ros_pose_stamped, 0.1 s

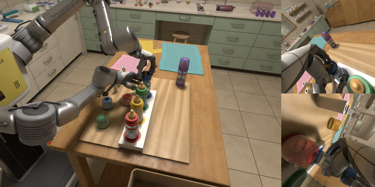R 653 328 939, 92 11 -39, -19 96 -19, 49, tips 13 16 134, 25 82 136, 7 80 136, -11 77 131. L 662 329 1026, 0 0 -100, -46 -89 0, 47, tips 13 -16 134, 26 -79 135, 7 -78 134, -11 -47 60. Base. Camera 858 -357 1499, -24 73 -64, 94 33 2
right_pose: {position: {x: 0.6534, y: 0.3277, z: 0.9387}, orientation: {x: -0.135, y: 0.822, z: -0.025, w: 0.552}}
right_gripper: {position: 0.0486}
right_thumb: {thumb_x: 0.0130, thumb_y: 0.0164, thumb_z: 0.1340}
right_index: {index_x: 0.0246, index_y: 0.0820, index_z: 0.1355}
right_middle: {middle_x: 0.0068, middle_y: 0.0804, middle_z: 0.1356}
right_ring: {ring_x: -0.0115, ring_y: 0.0769, ring_z: 0.1311}
left_pose: {position: {x: 0.6621, y: 0.3290, z: 1.0256}, orientation: {x: -0.972, y: 0.235, z: 0.000, w: 0.000}}
left_gripper: {position: 0.0469}
left_thumb: {thumb_x: 0.0129, thumb_y: -0.0158, thumb_z: 0.1340}
left_index: {index_x: 0.0256, index_y: -0.0794, index_z: 0.1354}
left_middle: {middle_x: 0.0071, middle_y: -0.0784, middle_z: 0.1342}
left_ring: {ring_x: -0.0107, ring_y: -0.0470, ring_z: 0.0602}
base: {forward: 0.0000, left: 0.0000, turn_left: 0.000}

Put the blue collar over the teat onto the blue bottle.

right_pose: {position: {x: 0.6539, y: 0.3275, z: 0.9387}, orientation: {x: -0.135, y: 0.822, z: -0.026, w: 0.553}}
right_gripper: {position: 0.0341}
right_thumb: {thumb_x: 0.0141, thumb_y: 0.0398, thumb_z: 0.1298}
right_index: {index_x: 0.0235, index_y: 0.0680, index_z: 0.1332}
right_middle: {middle_x: 0.0065, middle_y: 0.0714, middle_z: 0.1336}
right_ring: {ring_x: -0.0114, ring_y: 0.0736, ring_z: 0.1304}
left_pose: {position: {x: 0.6618, y: 0.3295, z: 1.0145}, orientation: {x: -0.972, y: 0.235, z: 0.001, w: -0.001}}
left_gripper: {position: 0.0324}
left_thumb: {thumb_x: 0.0159, thumb_y: -0.0411, thumb_z: 0.1291}
left_index: {index_x: 0.0247, index_y: -0.0684, index_z: 0.1334}
left_middle: {middle_x: 0.0062, middle_y: -0.0656, middle_z: 0.1315}
left_ring: {ring_x: -0.0107, ring_y: -0.0471, ring_z: 0.0602}
